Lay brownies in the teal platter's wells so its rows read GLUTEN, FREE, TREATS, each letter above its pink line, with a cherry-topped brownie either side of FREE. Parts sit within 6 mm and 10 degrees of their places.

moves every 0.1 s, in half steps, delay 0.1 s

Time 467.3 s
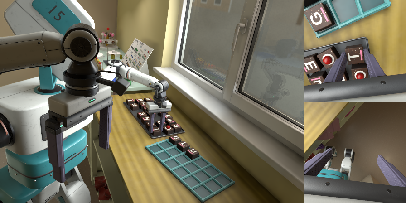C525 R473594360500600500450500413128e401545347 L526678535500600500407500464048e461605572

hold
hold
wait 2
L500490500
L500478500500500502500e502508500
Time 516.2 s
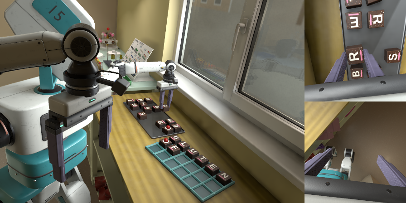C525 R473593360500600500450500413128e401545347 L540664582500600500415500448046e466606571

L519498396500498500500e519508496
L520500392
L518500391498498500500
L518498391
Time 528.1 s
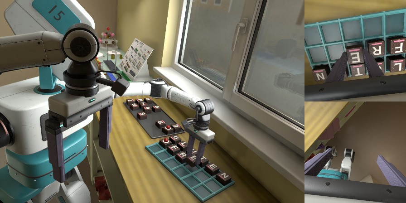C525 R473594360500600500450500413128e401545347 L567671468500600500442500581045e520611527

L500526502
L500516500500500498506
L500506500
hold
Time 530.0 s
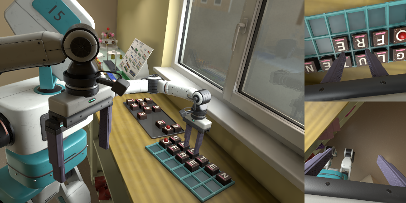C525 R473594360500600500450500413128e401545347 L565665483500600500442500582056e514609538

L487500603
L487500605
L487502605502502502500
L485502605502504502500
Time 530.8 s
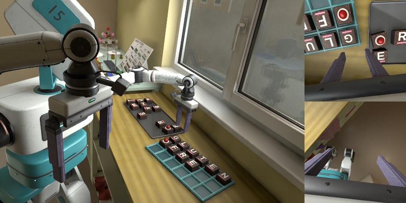C525 R473594360500600500450500413128e401545347 L559664529500600500446500584056e491607561

L490518578502504500500
L491524562
L495530542e484504509
L497532526e488504508
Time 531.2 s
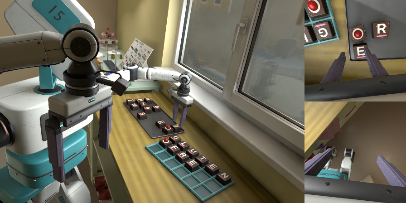C525 R473593360500600500450500413128e401545347 L556668546499600500448500585056e484606565

L500530510500502500500e495502503
L500524502e500500502
L500516500e500502500
L500510500
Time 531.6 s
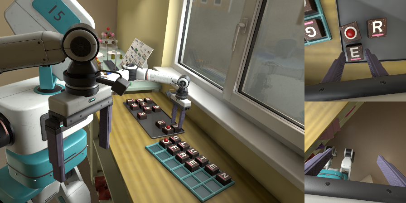C525 R473593360500600500450500413128e401545347 L556674550499600500449500586056e483607566

hold
hold
hold
L500504500500500498500
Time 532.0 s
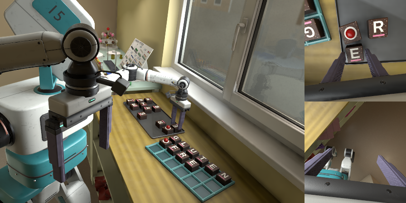C525 R473594360500600500450500413128e401545347 L556676550499600500448500586056e483607566

L500510500500500498493
L500512500
L500508500
L500504500
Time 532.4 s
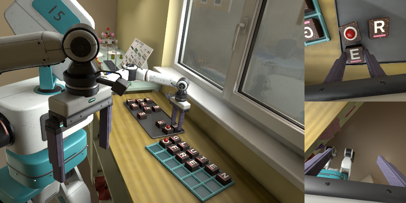C525 R473594360500600500450500413128e401545347 L556678550500600500448500586049e482607566

L500502500
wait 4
L500500500500500500497
hold
hold
L500500500500500500496
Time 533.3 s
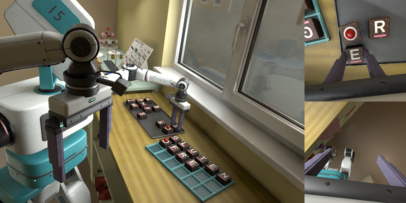C525 R473594360500600500450500413128e401545347 L556678550500600500448500586049e482607566

hold
hold
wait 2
L500490500
L500478500
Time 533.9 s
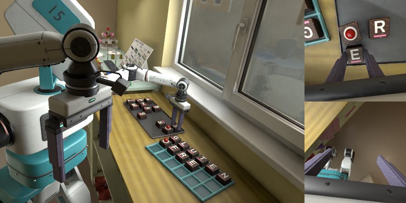C525 R473594360500600500450500413128e401545347 L556678550500600500448500586045e482607566

L500462500
L500450498500498500500
L501450496500494500500
L502460490500488500500
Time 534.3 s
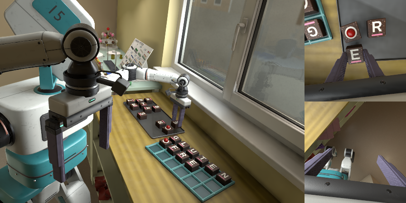C525 R473593360500600500450500413128e401545347 L556670550501600500448500585045e482606566

L504474480500478500500
L506484471500470500500
L507492465500464500500
L508496461500462500500
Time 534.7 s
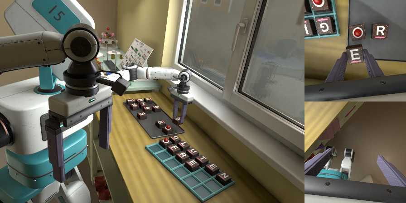C525 R473593360500600500450500413128e401545347 L557664546501600500436500576045e484606565

L508500459498462500500
L508500459498462500500
L508500459500462500500
L508500459500462500500
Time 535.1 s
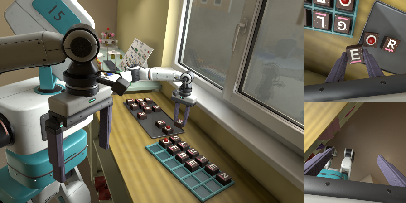C525 R473594360500600500450500413128e401545347 L558664537501600500416501555045e488607563

L510500459500462500500
L510500459500462500500
L508500459498462500500
L508500461498462500500
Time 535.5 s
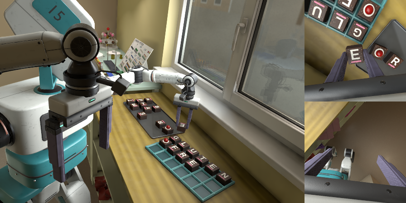C525 R473593360500600500450500413128e401545347 L561664528500600501404500529045e493607559

L508500459500462500500
L508500459500462500500
L508500459500462500500
L508498459500462500500e522496482
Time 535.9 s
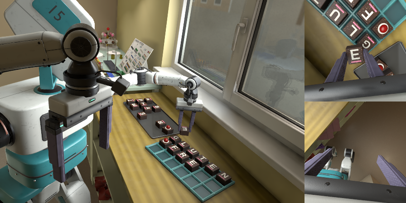C525 R473594360500600500450500413128e401545347 L562664519500600501400500500045e498608556

L508498459498460500500e522496482
Re500500500 L508500459498460500500e520498482
L508502461500462500500e524502481
L508498459500462500500e525502479
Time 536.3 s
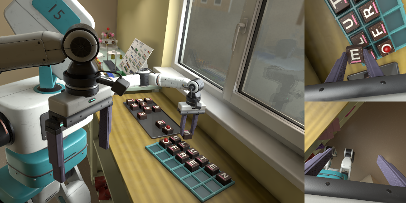C525 R473594360500600500450500413128e401544347 L564664510500600500404500471045e503608552

L508498459500462500500e521502478
L508500459500462500500e523500478
L508500459500462500500e521498478
L508500459498462500500
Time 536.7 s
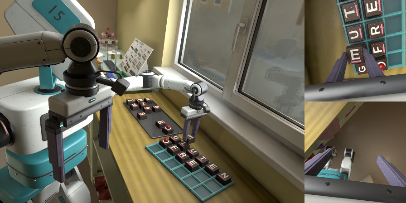C525 R473593360500600500450500413128e401545347 L566664501500600501417500445045e508608546

L508498459498462500500
L508500459500462500500
L510500459500462500500
L510500461500462500500
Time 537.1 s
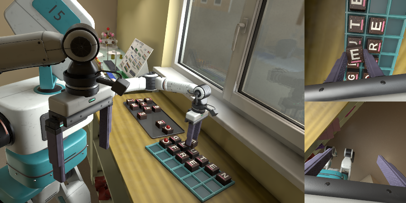C525 R473594360500600500450500413128e401545347 L568664491500600501439500421045e513608539

L508498461500462500500
L508498459500462498500
L508500459500462498500
L508500459500462500500
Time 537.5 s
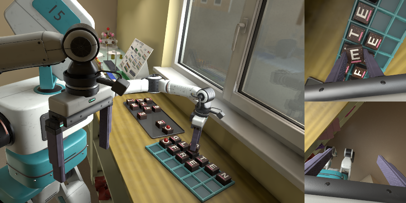C525 R473594360500600500450500413128e401545347 L570664484500600501461500408045e516608534

L508500459498462500500
L508498459498462500500
L508500459500462500500
L508500459500462500500
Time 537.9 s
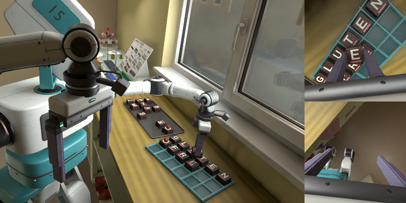C525 R473593360500600500450500413128e401545347 L572664473500600500493500400045e521609525

L510500459500462500500
L510498459500462498500
L508500459500462498500
L508504461500462500500
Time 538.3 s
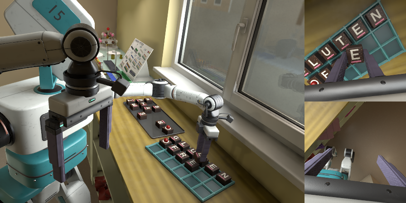C525 R473594360500600500450500413128e401545347 L574664465500600500518500402045e523609519

L507512465500462500500
L506516469500462500500
L505518475500466500500
L504516482500472500500e503498486
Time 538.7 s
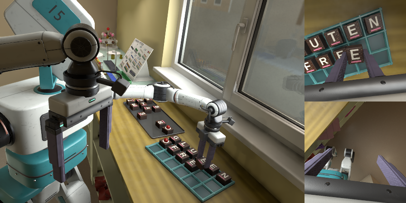C525 R473594360500600500450500413128e401545347 L575666458499600500545501411045e525609512

L502514490500482500500
L501506494498492498500
hold
L500500500500500500500
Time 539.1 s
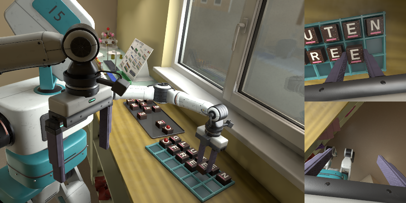C525 R473594360500600500450500413128e401545347 L576669455500600500558500419045e525609510

hold
hold
L500510500
L500524500
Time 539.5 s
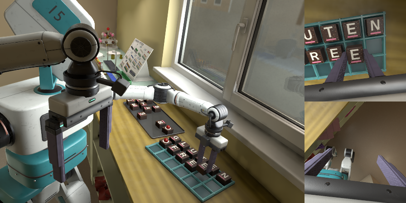C525 R473594360500600500450500413128e401545347 L576669455500600500558500419045e525610509

L500532500
L500534500
L500526500
L500516500498500500506
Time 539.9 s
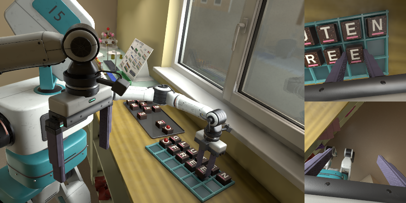C525 R473594360500600500450500413128e401545347 L576675455500600500558500419045e525612510

hold
L500502500
hold
hold
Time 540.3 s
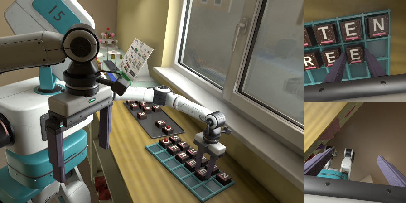C525 R473593360500600500450500413128e401545347 L576677455500600500558500419051e525613510

hold
L500490500
L500480500502500500500
L500464502
L496456507500500500505
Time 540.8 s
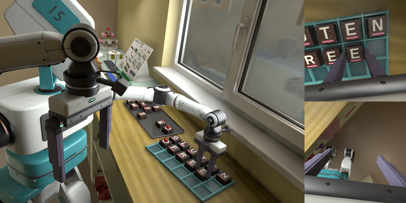C525 R473594360500600500450500413128e401545347 L576674455500600500558500419051e525612510

L491456525
L483464543500498500500
L475474564
L469484581500498500500
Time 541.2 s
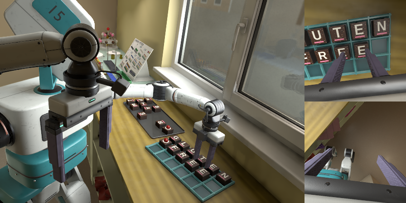C525 R473594360500600500450500413128e401545347 L573666461500600500559500419056e524609515

L467494591500496502500
L464500595
L464500595502498500500
L464500595502496500500
